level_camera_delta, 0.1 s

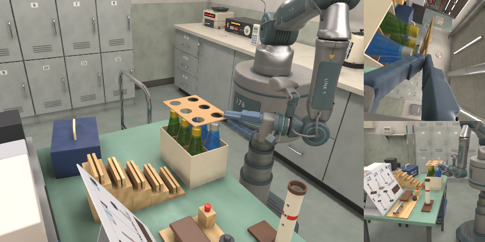R 151 398 800, -97 -2 25, 2 -100 0, 2. Base. Camera 628, 1 46 89, 100 -3 0

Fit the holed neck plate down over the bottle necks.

R499505501500500500498 B500500500
